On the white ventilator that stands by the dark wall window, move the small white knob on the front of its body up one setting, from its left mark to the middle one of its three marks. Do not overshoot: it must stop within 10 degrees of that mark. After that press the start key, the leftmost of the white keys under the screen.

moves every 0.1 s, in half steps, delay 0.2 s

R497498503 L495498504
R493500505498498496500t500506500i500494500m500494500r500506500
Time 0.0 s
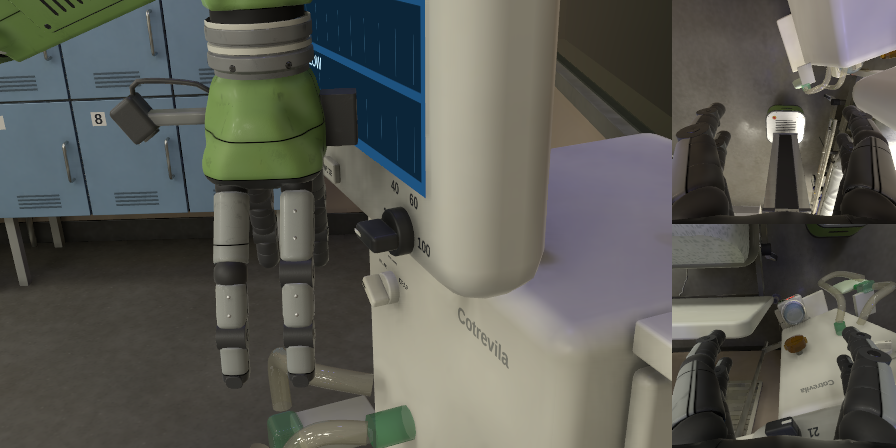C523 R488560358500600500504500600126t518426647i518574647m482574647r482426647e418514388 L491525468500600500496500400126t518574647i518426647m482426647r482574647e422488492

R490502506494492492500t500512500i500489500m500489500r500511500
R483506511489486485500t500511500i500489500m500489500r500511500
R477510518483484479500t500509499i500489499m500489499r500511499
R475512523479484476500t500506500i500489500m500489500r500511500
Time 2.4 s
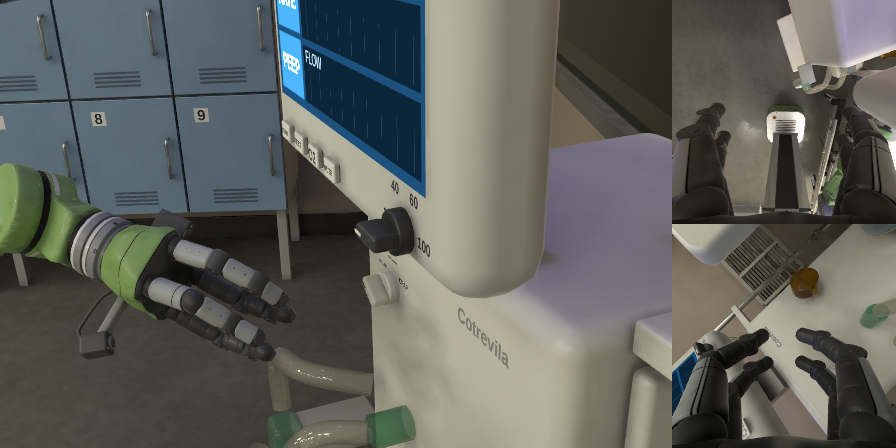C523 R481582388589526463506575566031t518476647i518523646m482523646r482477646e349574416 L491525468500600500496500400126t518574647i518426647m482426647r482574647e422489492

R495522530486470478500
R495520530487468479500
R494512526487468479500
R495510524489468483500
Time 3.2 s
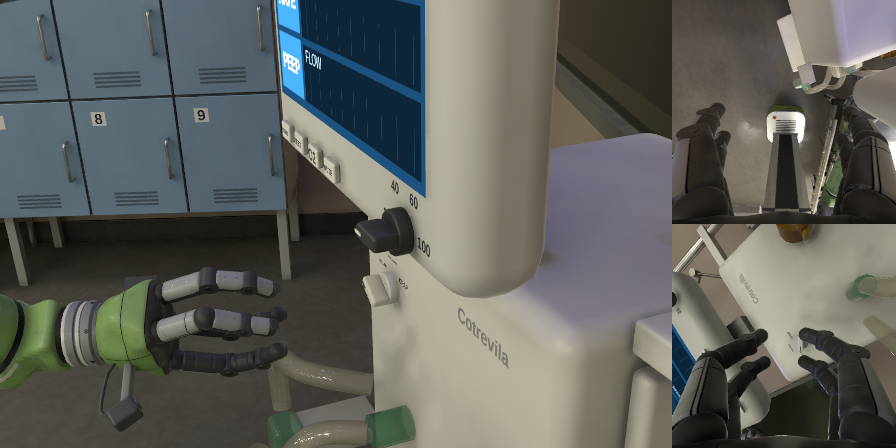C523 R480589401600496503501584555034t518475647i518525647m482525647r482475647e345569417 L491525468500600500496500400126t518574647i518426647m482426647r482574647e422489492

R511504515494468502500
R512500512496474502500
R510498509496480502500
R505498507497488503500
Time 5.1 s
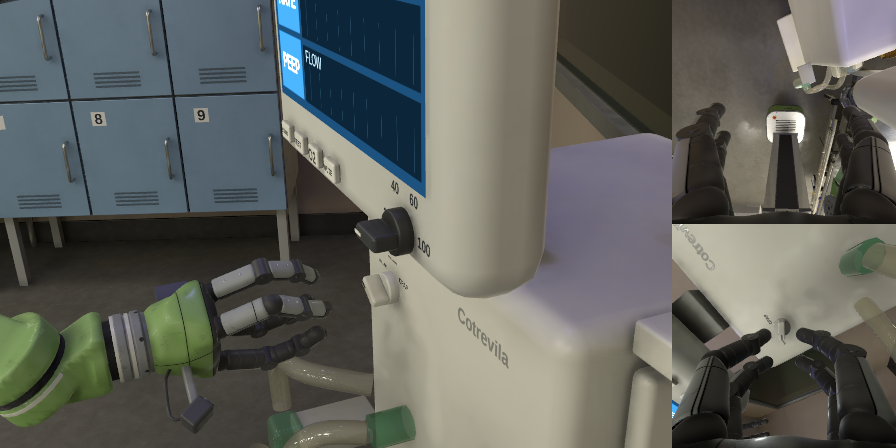C523 R493589409594500534483587547025t518480647i518520647m482520647r482480647e364565411 L491525468500600500496500400126t518574647i518426647m482426647r482574647e422489492

R544496516t500502499i500497499m500497499r500503499
R526498511t500506498i500491497m500491497r500508497
R515496509t500496502i500506502m500506502r500494502
R506498504t500497502
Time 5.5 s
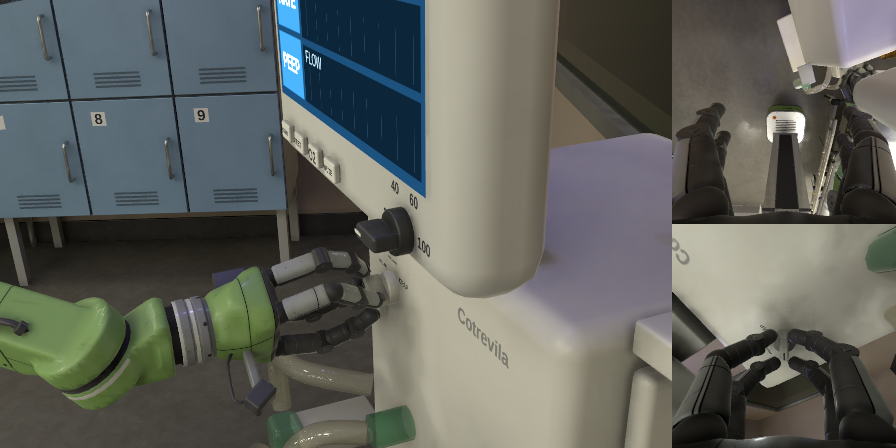C523 R503589412594500534483586547012t518485645i518513645m482513645r482487645e373564410 L491525468500600500496500400126t518574647i518426647m482426647r482574647e422489492

R501498502i500507503m500507503r500493503
Ri500503501m500503501r500497501
hold
Rt500503500i500497500m500497500r500503500
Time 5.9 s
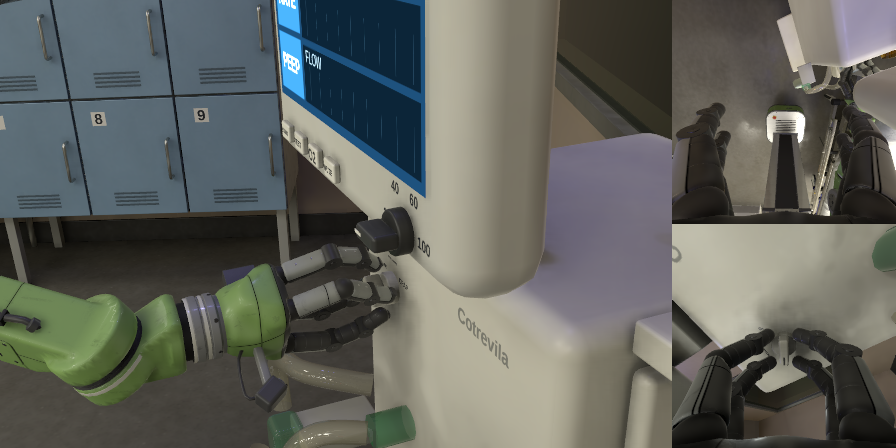C523 R504589413594500534483587547020t518482647i518518647m482518647r482482647e374564410 L491525468500600500496500400126t518574647i518426647m482426647r482574647e422489492

Rt500505500i500495500m500495500r500505500
Rt500505500i500495500m500495500r500505500
Rt500505500i500494500m500494500r500505500
Rt500505500i500494500m500495500r500505500
Rt500503500i500494500m500495500r500505500
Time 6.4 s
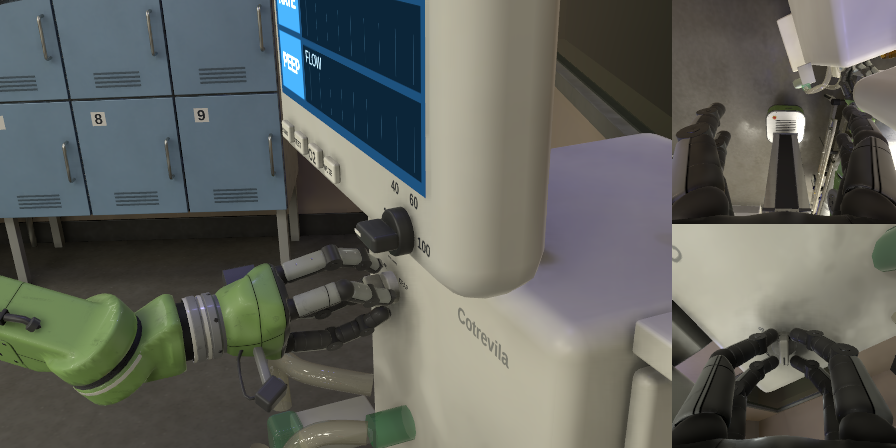C523 R504589413594500534483587547010t518487647i518513647m482513647r482487647e374564410 L491525468500600500496500400126t518574647i518426647m482426647r482574647e422489492

Rt500500499i500499500m500499500r500506500
Rt500506497i500492496m500492496r500507496
Rt500512495i500485493m500485493r500514493
Ri500484493m500484493
R498498501503502501500t500510496m500486494
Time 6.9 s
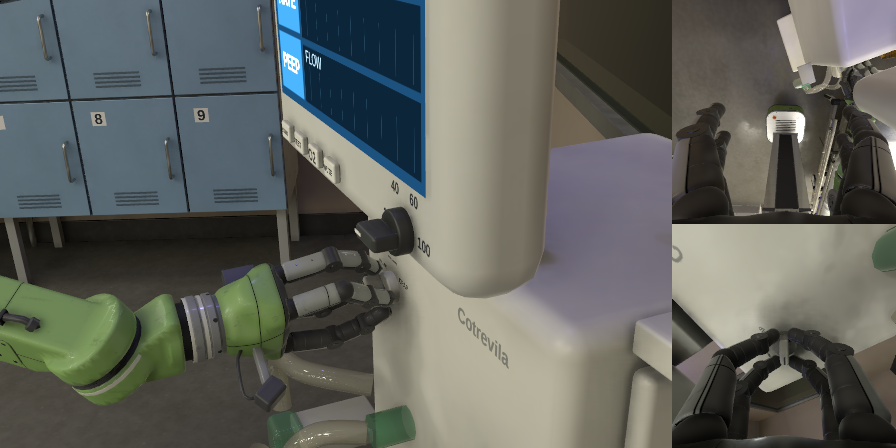C523 R504589413594500534483587547007t518489646i518511647m482511647r482490647e374564410 L491525468500600500496500400126t518574647i518426647m482426647r482574647e422489492

R498498501522502506500
R498498501546500516500
R498498501568498524500
R498498501584500530500
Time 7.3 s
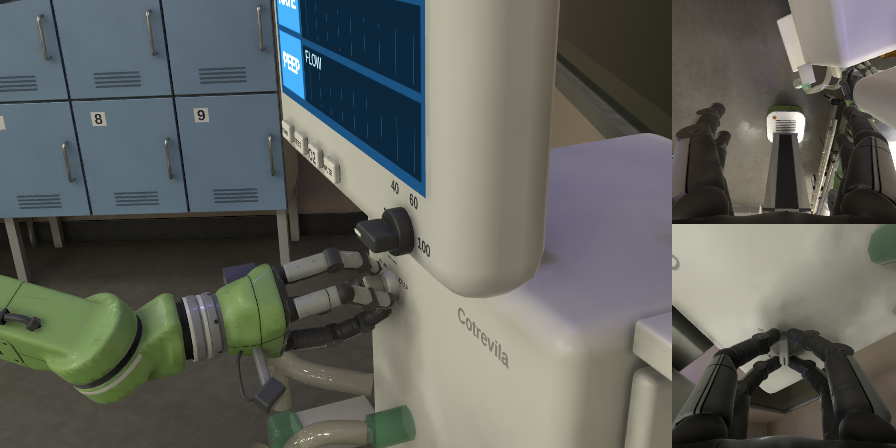C523 R504589413594500533481581556005t519490647i518511647m482510646r482490646e374564410 L491525468500600500496500400126t518574647i518426647m482426647r482574647e422489492

R498498501589500532500t500511496i500484493m500485494r500514494
R496498502584500530500t500512495i500482492m500483493r500516493
R496498502569500525500t500513493i500481490m500481491r500518491
R498498501551500518500t499514493i500480490r500519491
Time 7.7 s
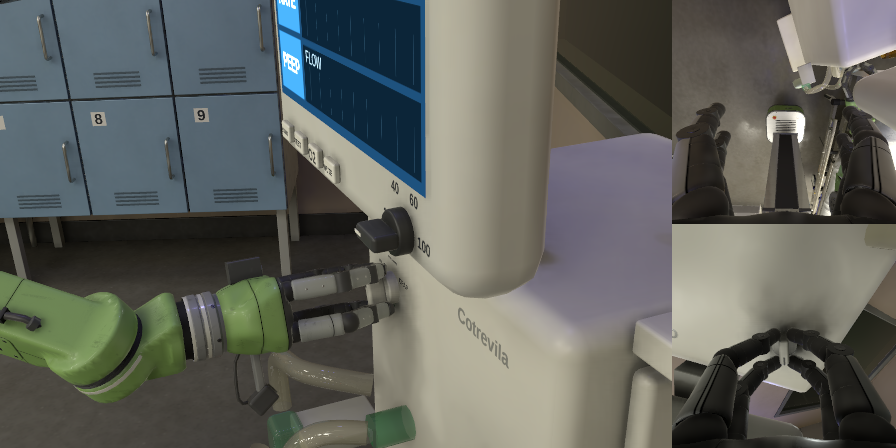C523 R504589413594500533468531590005t519490647i518511647m482510647r482490646e375561410 L491525468500600500496500400126t518574647i518426647m482426647r482574647e422489492

R496498502527500508500t499512494i500483491m500484492r500516492
Rt499510496i500485493m500487494r500513494e506494500
Rm500486494r500514494
Ri500486494m500487494r500513494
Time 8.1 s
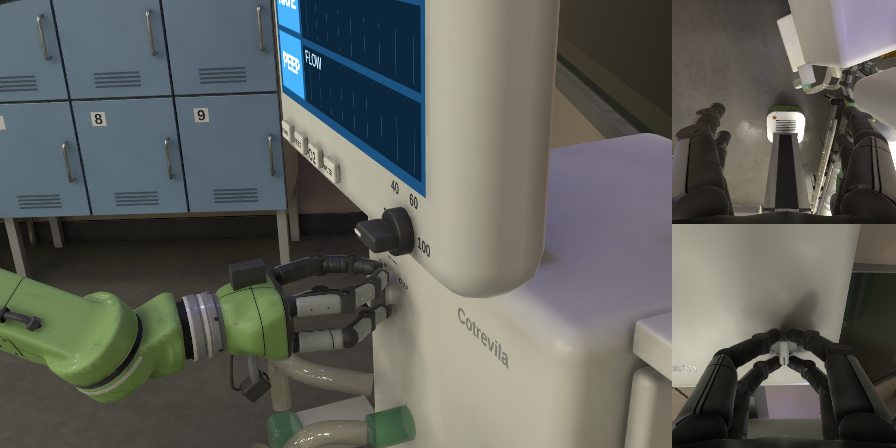C523 R504589413594500533467499594005t519490646i518510646m482510646r482490646e376558410 L491525468500600500496500400126t518574647i518426647m482426647r482574647e422489492

Rt500508497i500489496m500490496r500510496
R496498500t500503499i500496499m500497499r500503499
R494498500t500499500i500501500m500501500r500499500
R488498498t500499500m500501500
R479498496t500498499i500502499m500501499r500499499
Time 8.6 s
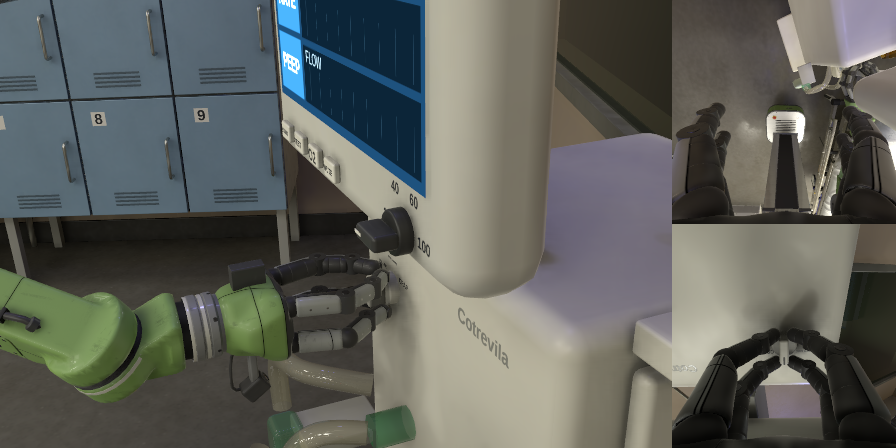C523 R504589413594500533467499594007t519489647i518511647m482511647r482489647e376558409 L491525468500600500496500400126t518574647i518426647m482426647r482574647e422488492

R464494491t500498499i500502499m500502499r500498499
R449484491498498494500t500495500i500505500m500506500r500495500
R431470496496496484500t500490500i500510500m500511500r500489500
R424454504494494474500t500485500i500515500m500515500r500485500
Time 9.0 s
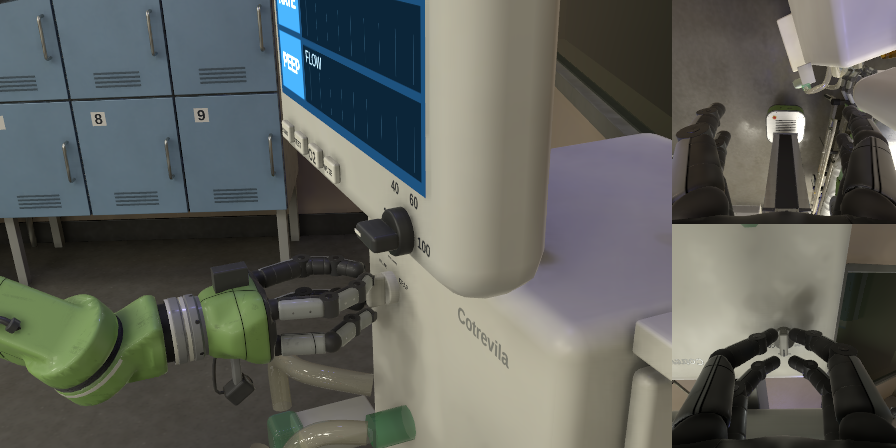C523 R499588411594500533467500594011t519486646i518513646m482513646r482487646e372558410 L491525468500600500496500400126t518574647i518426647m482426647r482574647e422488492

R426440514492492471500t500485500i500516500m500516500r500484500
R433430521491492469500r500488500
R445424529491494469500
R455418532491494469500
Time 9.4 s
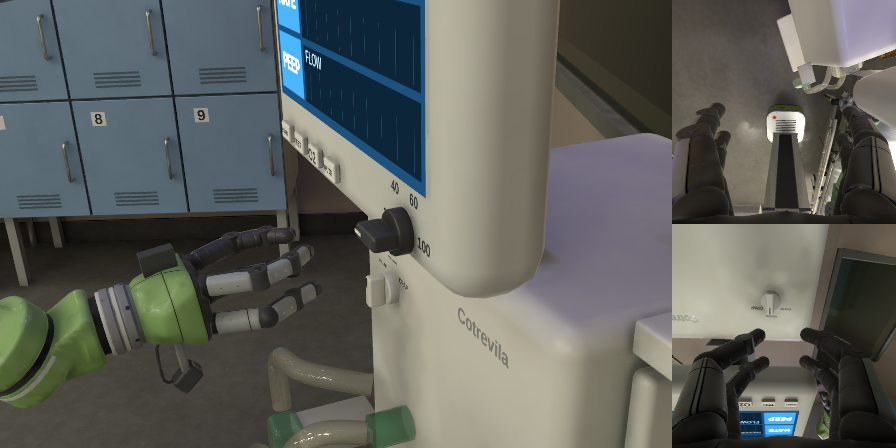C523 R483576413591485538463511592045t519469647i518530647m482530647r482470647e357559414 L491525468500600500496500400126t518574647i518426647m482426647r482574647e422488492

R464412534491492469500e475508508
R473412535491492469500
R486422530493492473500
R496436521494494476500
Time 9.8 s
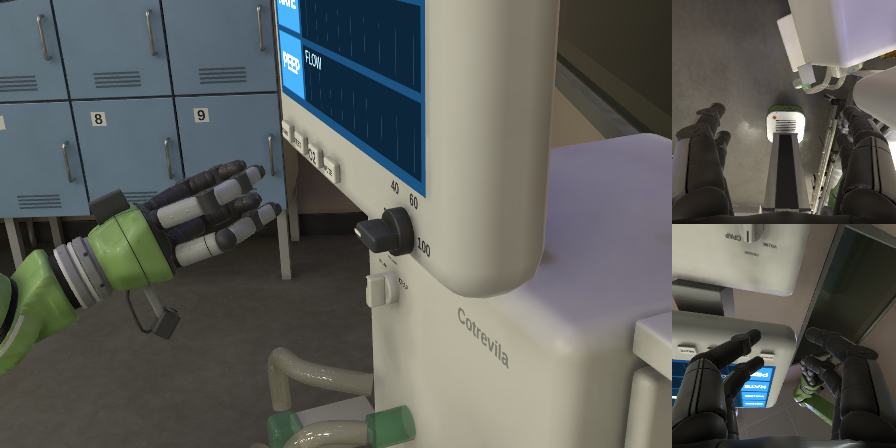C523 R475559420585469543463525590049t519468647i518532647m482533647r482467646e350560416 L491525468500600500496500400126t518574647i518426647m482426647r482574647e422489492

R501454513496496484500
R503470507
R502484504
hold
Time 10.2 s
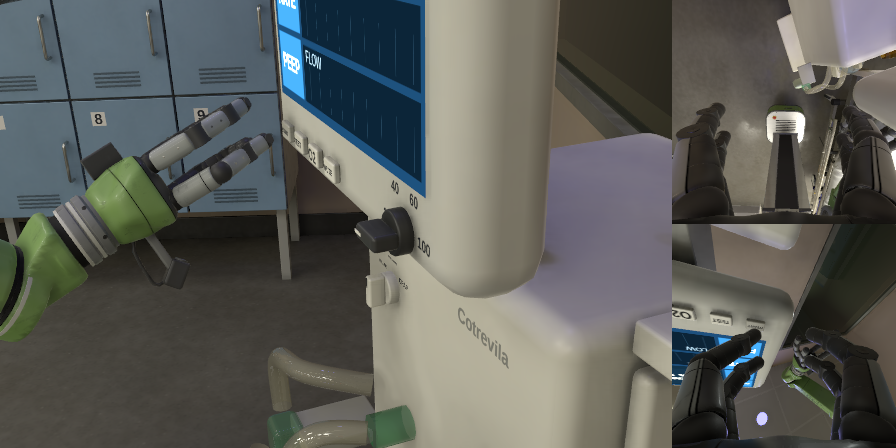C523 R475549422580462547464532588049t519468647i518532647m482533647r482467646e352560416 L491525468500600500496500400126t518574647i518426647m482426647r482574647e422489492

hold
hold
hold
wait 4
Re502516499 Le502498499
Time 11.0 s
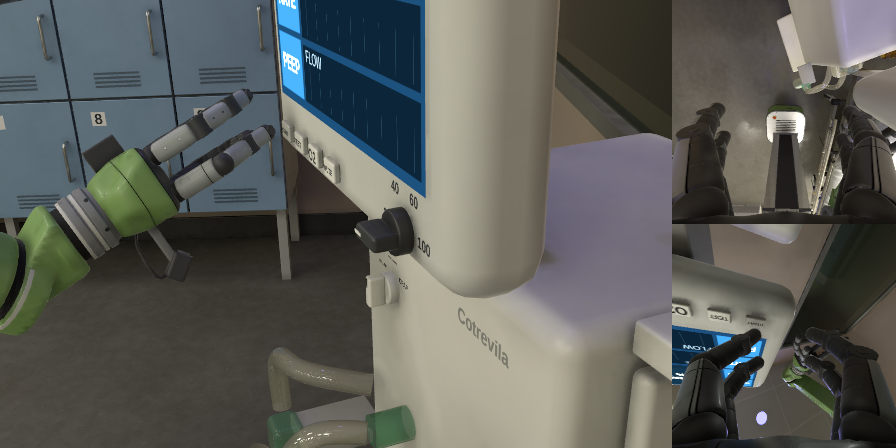C523 R475548423580462547464532588049t519468647i518532647m482533647r482467646e352559415 L491525468500600500496500400126t518574647i518426647m482426647r482574647e422489492

hold
R499500503e504522498 Le502498499
R507498506
R512498508
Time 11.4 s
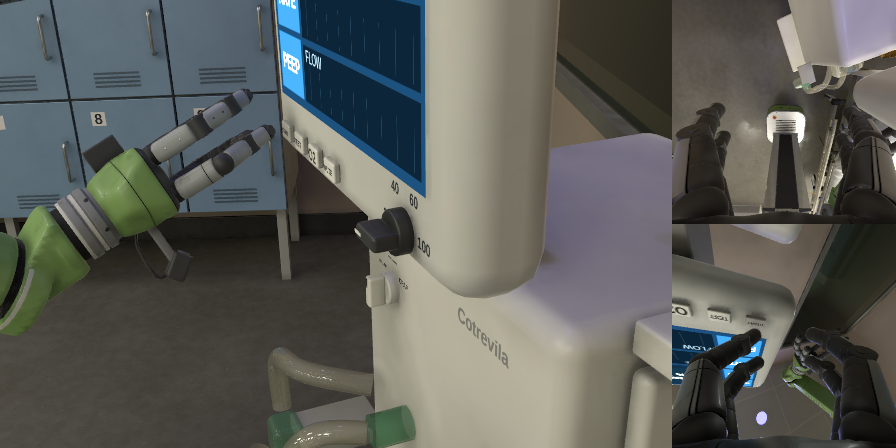C523 R475548423580462547464532588049t519468647i518532647m482533647r482467646e352562416 L491525468500600500496500400126t518574647i518426647m482426647r482574647e422488492

R514498507
R511498506
R509498505
R496500502t500499500
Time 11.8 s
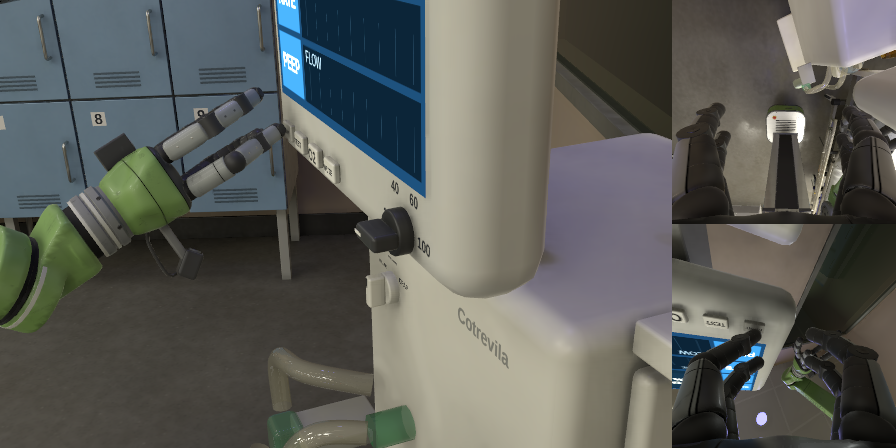C523 R478548424580462547464531588049t519468646i518532647m482533647r482467646e353563415 L491525468500600500496500400126t518574647i518426647m482426647r482574647e422488492

R476506495t500498501
R452516483
R427524470
R416528464
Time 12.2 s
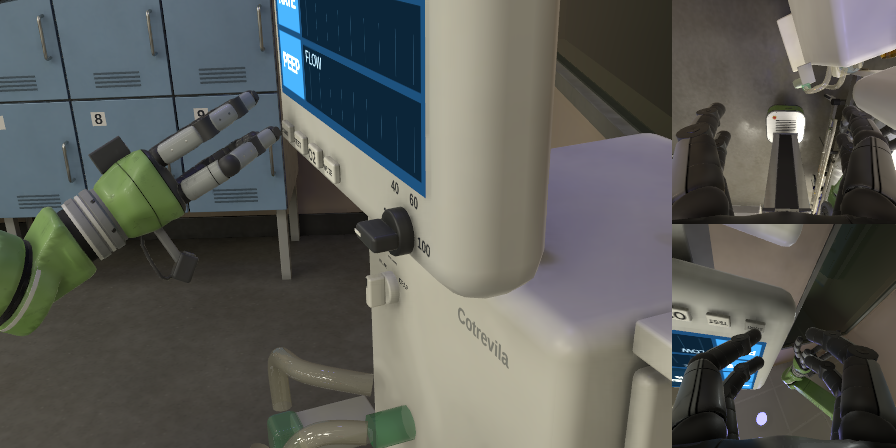C523 R475549423580462547464532588050t519467647i518532647m482533647r482467646e353563415 L491525468500600500496500400126t518574647i518426647m482426647r482574647e422488492

R496498500500500500500
R531484517
L501500502
hold
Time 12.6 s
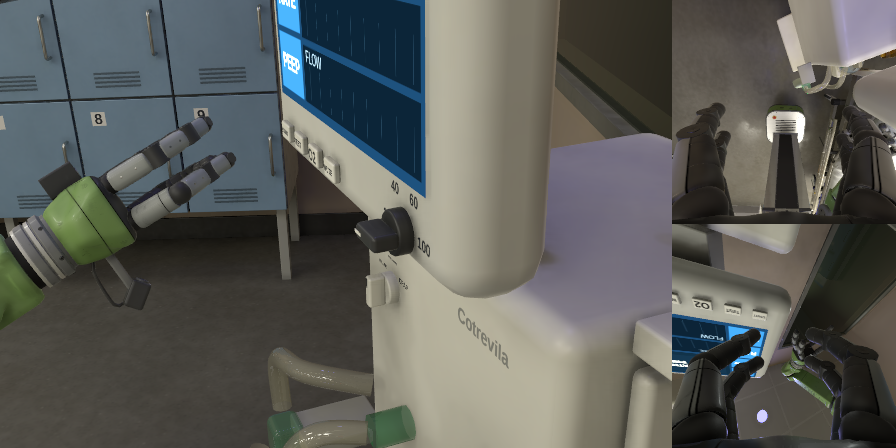C523 R469551420580462547464532588050t519467647i518533647m482533647r482467646e345564418 L490525468500600500496500400126t518574647i518426647m482426647r482574647e422488492

L497498503
hold
R491500493497500497500
R487506479494500496500 L496498502
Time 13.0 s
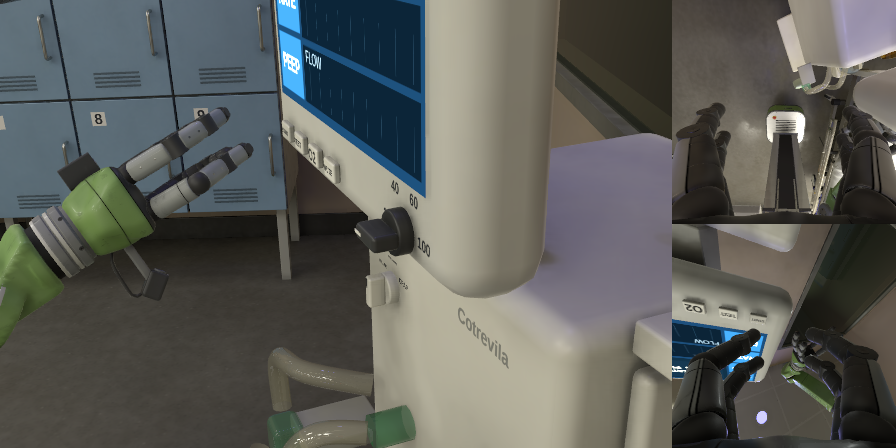C523 R470552420580462547464532588050t519467647i518533647m482533647r482467646e347564417 L491525468500600500496500400126t518574647i518426647m482426647r482574647e422488492

R483514464491498495500
R479520450488498492500
R475524441485498491500
R473522440485498489500
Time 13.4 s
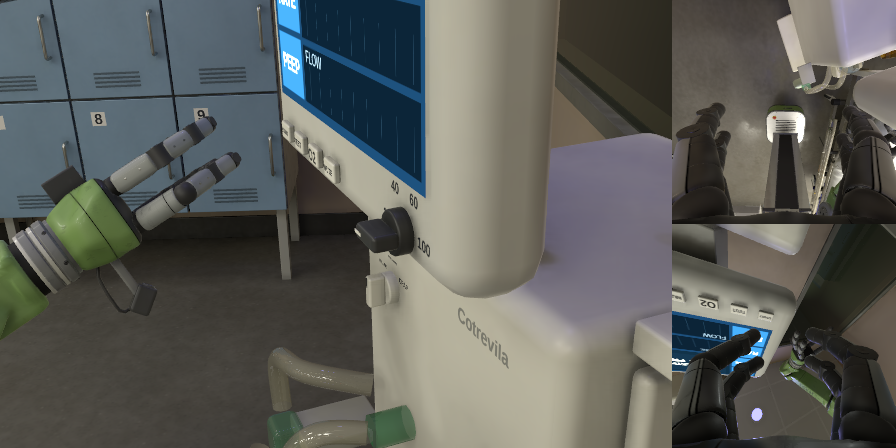C523 R467554415579462549464537586050t519467647i518533647m482533647r482467646e348564417 L491525468500600500496500400126t518574647i518426647m482426647r482574647e422488492

R477518449487498490500
R483512464491498493500
R489506479494498496500
hold
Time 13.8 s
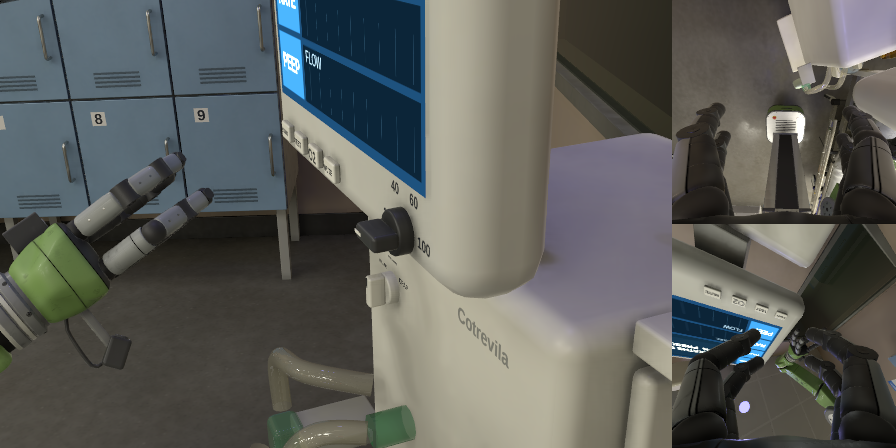C523 R463558403575462554466547581050t519467647i518533647m482533647r482467646e353566414 L491525468500600500496500400126t518574647i518426647m482426647r482574647e422488492

hold
R497498503
hold
hold
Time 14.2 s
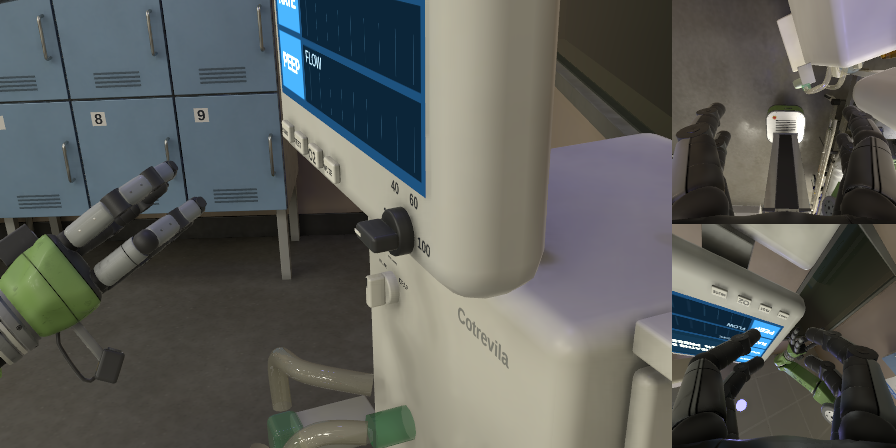C523 R462559401575462555466549580050t519467647i518533647m482533647r482467646e354567412 L491525468500600500496500400126t518574647i518426647m482426647r482574647e422488492

hold
hold
hold
hold
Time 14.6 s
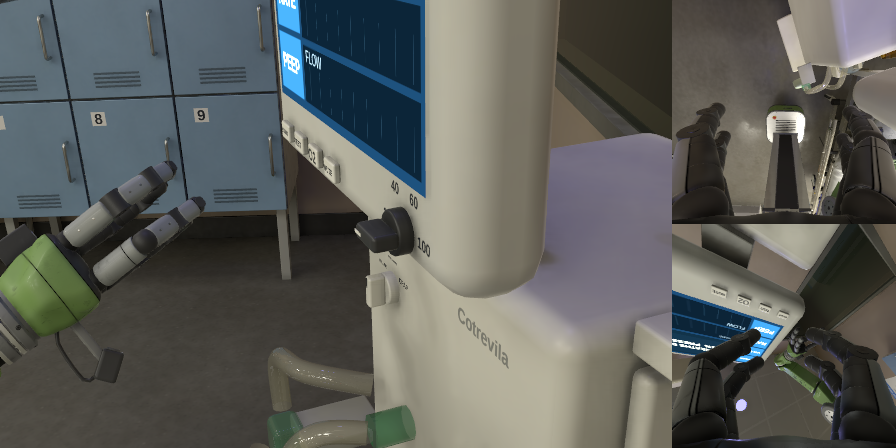C523 R462559401575462555466549580050t519467647i518533647m482533647r482467646e354567412 L491525468500600500496500400126t518574647i518426647m482426647r482574647e422488492

hold
hold
hold
hold
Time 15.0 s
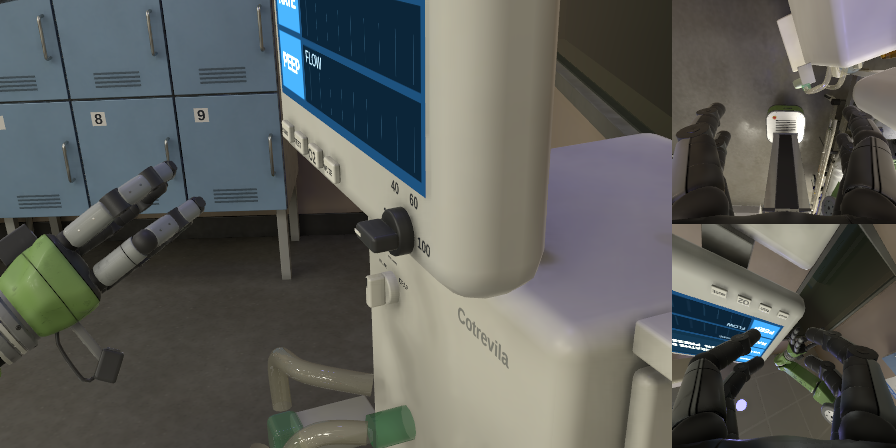C523 R462559401575462555466549580050t519467647i518533647m482533647r482467646e354567412 L491525468500600500496500400126t518574647i518426647m482426647r482574647e422488492

done
